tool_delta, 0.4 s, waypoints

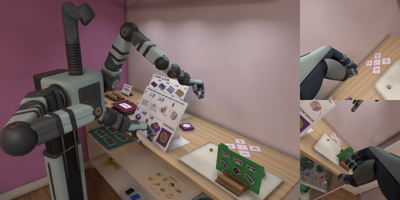R -20 453 782, 31 94 14, 86 -34 37, 25, tips 13 21 104, 18 58 105, 3 58 105, -10 58 102. L 261 359 1050, 34 94 -8, -85 27 -45, 0, tips 10 -35 104, 16 -46 106, 4 -45 103, -8 -34 56. Base. Camera 690, 0 34 94, 100 0 0

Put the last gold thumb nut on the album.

R504501499500500500501t500501500i500501500m500500500r500499500 L496499499500501500500t500499500i500500501m500500499r500500500 B511490489
